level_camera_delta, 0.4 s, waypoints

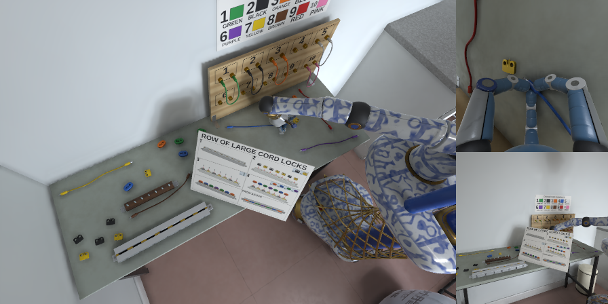R 325 1010 610, 52 84 16, -80 55 -25, 9, tips 0 -13 132, 11 5 132, -11 5 132. Base. Camera 1016, 4 91 41, 100 -4 0

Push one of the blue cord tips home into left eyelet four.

R494472499496500513491t500502498i493498495m507498495 B500500500
